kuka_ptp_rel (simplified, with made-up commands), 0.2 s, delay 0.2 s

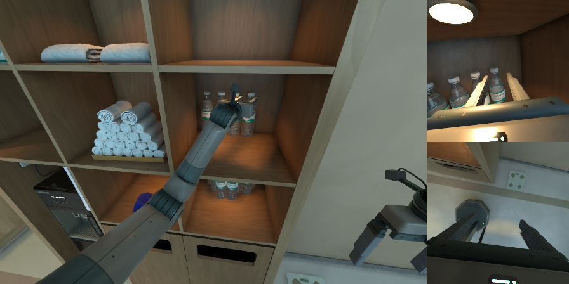R joints -21 114 20 138 -77 72 -125, 384 -385 1204, 0 0 -100, 0 -100 0, 128. L joints 61 -4 -29 86 5 -53 20, 878 -75 1457, 92 -39 0, -39 -92 1, 53. Torso joints 886. Base. Head 6 29. Camera 147 6 1638, 87 9 -48, 10 -99 0

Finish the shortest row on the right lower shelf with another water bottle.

L: PTP_REL {A1 0.06, A2 -0.09, A3 0.12, A4 -0.65, A5 -0.15, A6 0.67, A7 0.07}
